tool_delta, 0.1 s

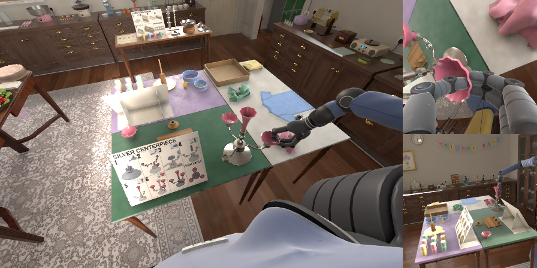R 393 711 549, -45 88 15, 84 47 -27, 0, tips 0 -12 158, 15 6 161, -15 7 160. Base. Head -24 49. Camera 880, -2 76 65, 100 2 0

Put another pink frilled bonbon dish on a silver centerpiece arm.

R499503505500500500500t500516491i500481486m500487493 B500500500
